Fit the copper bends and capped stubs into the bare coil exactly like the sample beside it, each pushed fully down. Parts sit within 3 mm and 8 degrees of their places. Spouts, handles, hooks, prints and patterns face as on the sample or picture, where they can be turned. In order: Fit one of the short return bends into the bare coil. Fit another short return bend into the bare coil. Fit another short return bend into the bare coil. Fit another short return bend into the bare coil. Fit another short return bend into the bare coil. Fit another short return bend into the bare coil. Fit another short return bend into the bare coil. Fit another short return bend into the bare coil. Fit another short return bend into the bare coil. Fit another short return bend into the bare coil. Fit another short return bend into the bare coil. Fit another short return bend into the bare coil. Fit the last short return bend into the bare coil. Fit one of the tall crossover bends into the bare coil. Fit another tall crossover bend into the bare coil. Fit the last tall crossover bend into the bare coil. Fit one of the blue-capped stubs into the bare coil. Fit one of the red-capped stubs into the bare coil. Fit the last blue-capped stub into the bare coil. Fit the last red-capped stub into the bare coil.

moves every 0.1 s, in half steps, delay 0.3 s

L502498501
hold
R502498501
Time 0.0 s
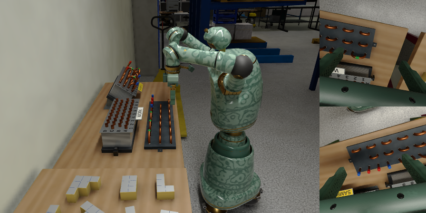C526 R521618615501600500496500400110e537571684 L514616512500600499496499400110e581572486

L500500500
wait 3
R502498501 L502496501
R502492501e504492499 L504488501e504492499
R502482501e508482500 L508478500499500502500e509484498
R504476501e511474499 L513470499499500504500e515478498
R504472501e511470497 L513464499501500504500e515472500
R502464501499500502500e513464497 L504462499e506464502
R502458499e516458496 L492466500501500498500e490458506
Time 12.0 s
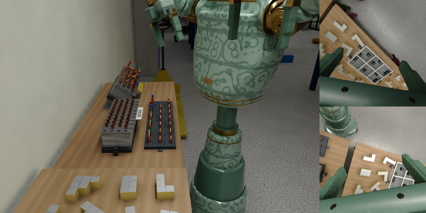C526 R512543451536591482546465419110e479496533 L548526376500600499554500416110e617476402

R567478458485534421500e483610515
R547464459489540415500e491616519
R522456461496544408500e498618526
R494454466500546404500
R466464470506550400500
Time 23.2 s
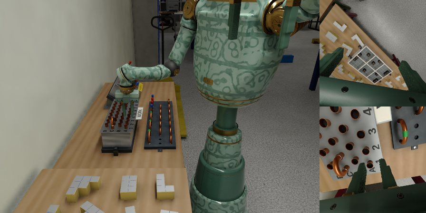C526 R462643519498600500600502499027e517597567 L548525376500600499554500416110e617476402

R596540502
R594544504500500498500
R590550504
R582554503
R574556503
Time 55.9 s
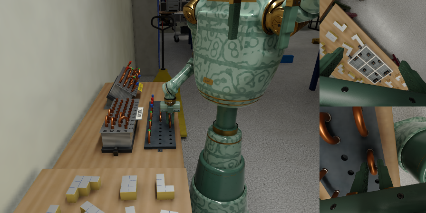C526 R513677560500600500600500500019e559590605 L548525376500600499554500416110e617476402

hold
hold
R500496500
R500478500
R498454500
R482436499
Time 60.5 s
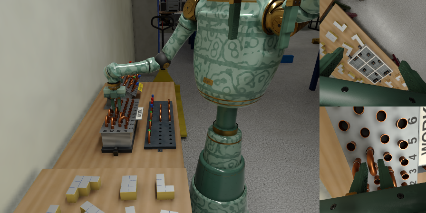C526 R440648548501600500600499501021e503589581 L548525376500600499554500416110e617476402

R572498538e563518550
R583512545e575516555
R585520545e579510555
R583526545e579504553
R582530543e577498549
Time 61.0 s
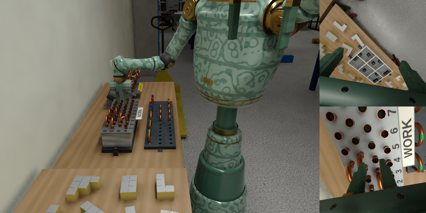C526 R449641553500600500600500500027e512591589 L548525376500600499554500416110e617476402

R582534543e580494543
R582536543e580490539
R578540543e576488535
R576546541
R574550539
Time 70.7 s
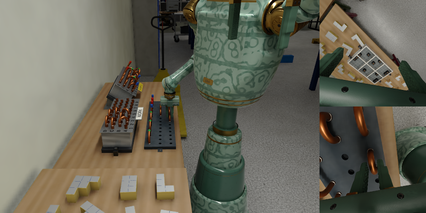C526 R513677579500600500600500500019e566584611 L548525376500600499554500416110e617476402

hold
hold
hold
R500488500
R500466500
R492446500500508500500
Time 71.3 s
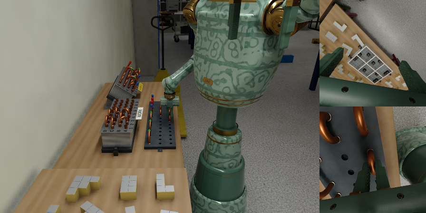C526 R513677579500600500600500500012e566584611 L548525376500600499554500416110e617476402

R480436495500522500500e512498495
R463432488500534500500
R445430481500536498500
R433434478500536498500
R425440477500536500500
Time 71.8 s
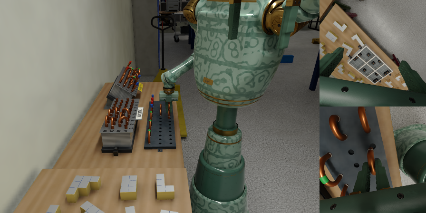C526 R511667579500600500600500492012e568582612 L548525376500600499554499416110e617476402

R421448477500536500500
R417456475500536500500e433538454
R416462473500536500500e427536447
R414466473500536500500e421530449
R412472473500534500500e417522449
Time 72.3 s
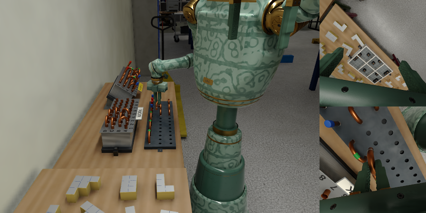C526 R493650573500600500591500459012e558591604 L548525376500600499554500416110e617476402

R412478473500534500500e417514447
R414486473500536502500
R419494475500536502500
R431502478500532502500
R449510483500528502500
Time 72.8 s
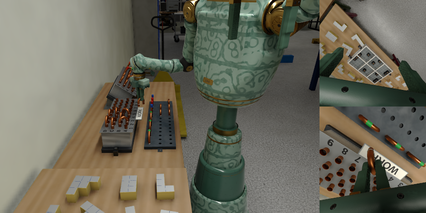C526 R469642566501600500572500431012e536598590 L548525376500600499554499416110e617476402

R470512492500520502500
R488506497
hold
hold
hold
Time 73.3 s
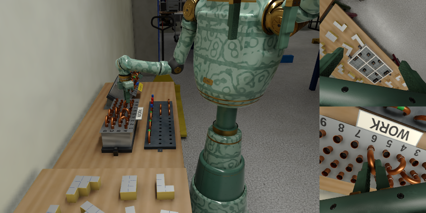C526 R452643560500600500550500414012e521597580 L548525376500600499554499416110e617476402

R502508500
R502514500502500500500
R500514502
R500514502
R500518500
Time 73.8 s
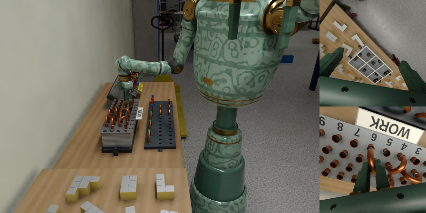C526 R452643560500600500550500413012e521597580 L548525376500600499554500416110e617476402

R502522500
R504526502
R504526502
R504528502
hold
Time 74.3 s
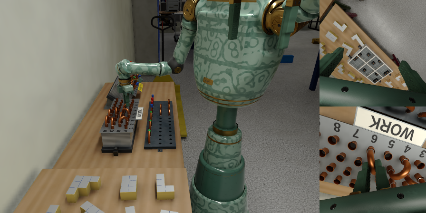C526 R452648560499600501550501413012e521597581 L548525376500600499554500416110e617476402

hold
R504516502
R502506502500500498510
R502504502500500498509
R500496500
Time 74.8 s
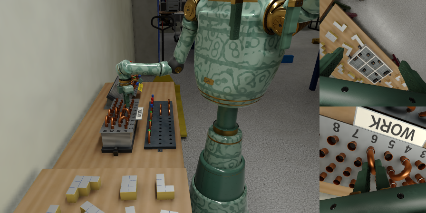C526 R452648560499600501550501413012e521597581 L549526376500600499554500416110e617476402

R502472498
R506456500500496500500
R527468512500484500500
R551488525500472500506
R568504536500466500500
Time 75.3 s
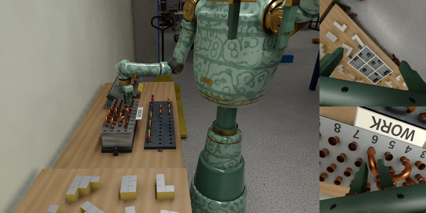C526 R452647560500600501550501413021e521597581 L548525376500600499554499416110e616476402

R576514543500464500500
R575522545500464498500
R571526546500466498500e571484554
R567528550500466500500e569478550
R565530554500464500500e565472552
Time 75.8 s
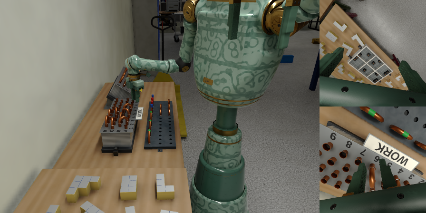C526 R466644567499600501570501428027e534597591 L548525376500600499554500416110e617476402

R561532556500464498500e557470550
R559536556500466498500
R554542559500466500500
R549546557500464500500
R541552553500464500500
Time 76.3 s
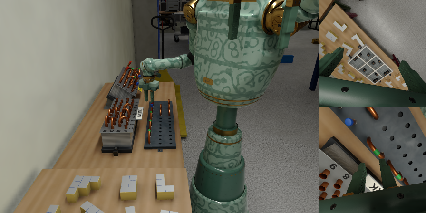C526 R485652581500600500590500456027e552591606 L548525376500600499554500416110e617476402

R535552548500466500500
R526548536500470500500
R517540523500474500500e500498502
R507522510500486500500
hold
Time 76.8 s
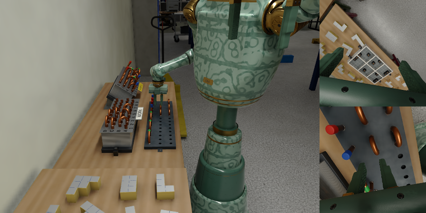C526 R497665596500600500599500488027e561582615 L548525376500600499554500416110e617476402

hold
hold
R500516500500500500496
R500532500500500500492
R500532500
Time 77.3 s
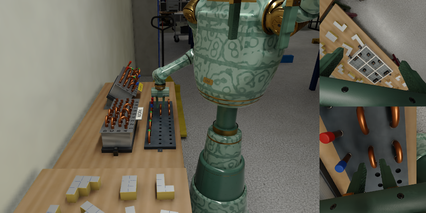C526 R499671599500600500600500499027e561582616 L548525376500600499554500416110e617476402

R500522498
R502510500
R500502500
R500500500
R500500500500500500481
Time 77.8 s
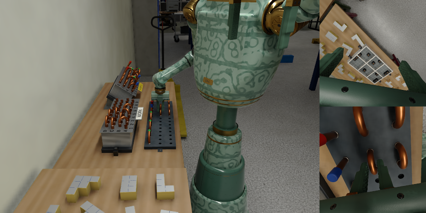C526 R499677599500600500600500499019e559584613 L548525376500600499554500416110e617476402

hold
hold
hold
R500496500
R500476500
R498454500
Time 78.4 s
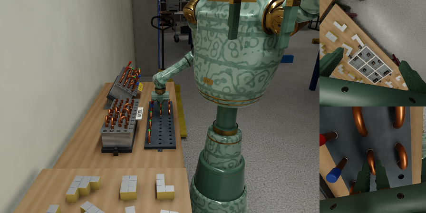C526 R500677599500600500600500499012e559584613 L548525376500600499554500416110e617476402

R490436495
R479426489e497484518
R463420482e481490517
R448418473e461494518
R436426466e439502512
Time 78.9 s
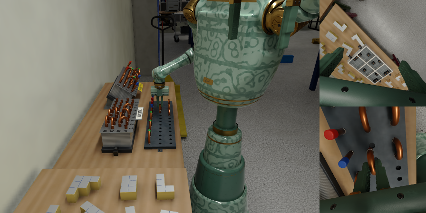C526 R498666598500600500600500499012e560581617 L548525376500600499554500416110e617476402

R426436461e426506503
R418450457
R415460455
R413470455e407512476
R409478452e408514462
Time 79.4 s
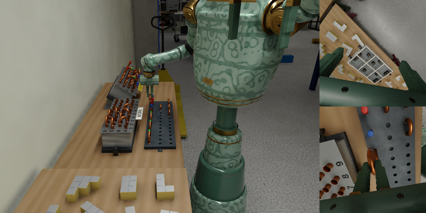C526 R482646590500600500600500500012e548580620 L548525376500600499554499416110e617476402

R409488452e413512453
R409494452e415510445
R417502455e425508441
R424508457e436506440
R440510466
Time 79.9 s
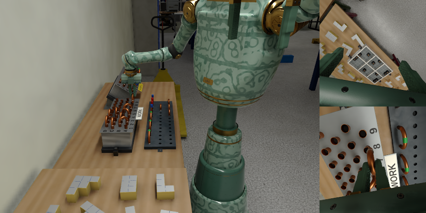C526 R457641577501600500600499500012e522583612 L548525376500600499554499416110e617476402

R457510475
R481508487500498502500
hold
hold
hold
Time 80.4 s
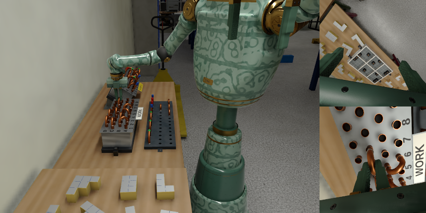C526 R440643568501600500600499500012e506584598 L548525376500600499554499416110e617476402

R500500500
hold
R500502500
R500508500498502496500
R498514500
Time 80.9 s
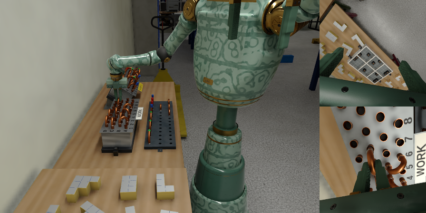C526 R440643568500600500600500500012e506584597 L548525376500600499554500416110e617476402

R498516500
R500516500
R502518498
R502522500
R502528502
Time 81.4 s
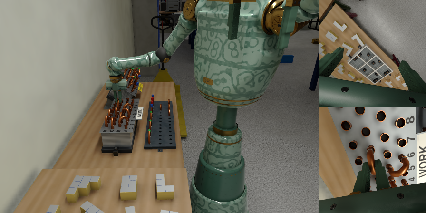C526 R439646568502600500600498499012e505584595 L548525376500600499554500416110e617476402

R504528502
R504530502
hold
hold
hold
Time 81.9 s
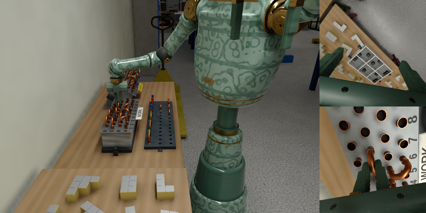C526 R440648568501600500600499500012e505585594 L549526376499600499554500416110e617476402

R502516502
R500504500500500498510
R500502500500500498509
hold
hold
R502494500
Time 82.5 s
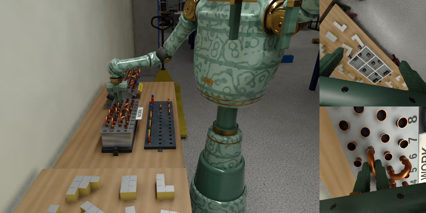C526 R439648568502600500600498500018e505585595 L548526376500600499554500416110e617476402

R500476500
R504458504
R529460514e524498532
R557472524500500500506e545502547
R576490533e563502556
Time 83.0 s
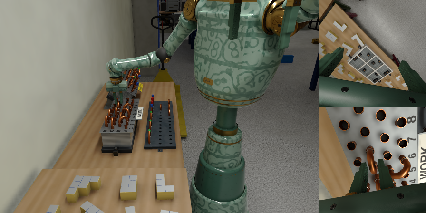C526 R439647567502600500600498499021e505584595 L548525376500600499554500416110e617476402

R588504539e575498559
R592512540e581496555
R592518540e585494547
R590522538500500500500e588492539
R590524538e588490531
